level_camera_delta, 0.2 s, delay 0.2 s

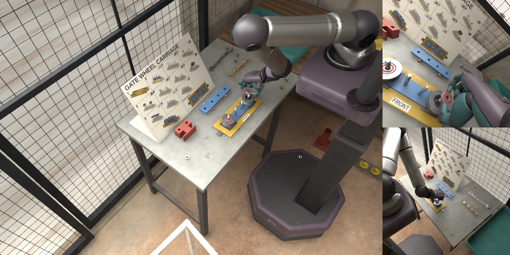R 207 1006 912, 0 100 0, -76 0 65, 14, tips 17 26 107, 17 66 108, 6 45 62, -10 43 56, -22 42 51. Base. Camera 1883, -5 81 59, 100 6 0

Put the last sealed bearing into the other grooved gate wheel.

R500507499500500500486t501509496i502489495m500500500r500499500l500500500 B500500500
